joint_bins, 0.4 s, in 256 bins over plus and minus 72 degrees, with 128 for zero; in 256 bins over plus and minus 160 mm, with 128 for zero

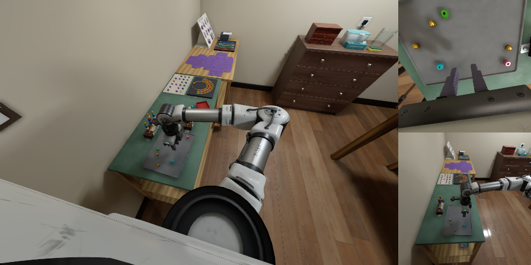R joints 26 89 -98 123 -96 84 7, 572 233 72, 1 0 -100, 100 0 1, 27. Torso joints 630. Base. Camera 243 19 655, 60 16 -79, 25 -97 0

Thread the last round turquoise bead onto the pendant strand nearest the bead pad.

125 124 121 140 119 127 145 62 128 128 128 128
